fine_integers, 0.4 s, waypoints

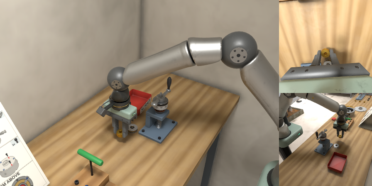R 615 170 55, 0 0 -100, 100 1 0, 29. Camera 146 790 747, 44 -70 -56, -84 -55 2
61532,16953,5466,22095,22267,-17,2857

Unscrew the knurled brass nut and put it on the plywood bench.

61427,17049,1899,22055,22284,21,0
